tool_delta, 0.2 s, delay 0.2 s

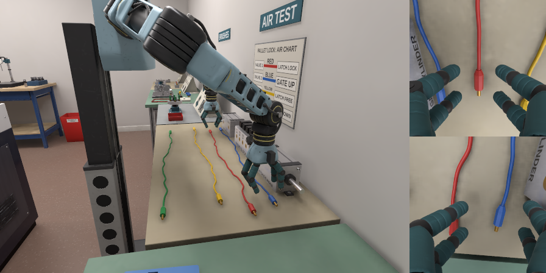R 163 361 592, 0 100 0, 96 0 29, 62, tips 19 -18 131, 19 60 131, -19 60 131, -19 -20 133. L 35 361 1225, 0 100 0, -99 0 -12, 40, tips 19 28 131, 19 -28 131, -19 -28 131, -19 28 131. Base. Camera 418, 0 33 94, 100 0 0

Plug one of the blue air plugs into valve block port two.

R499500523500500497501t500500500i500500500m500500500r500502499 L500501523500500498501t500500500i500500501m500500501r500500501 B500500500
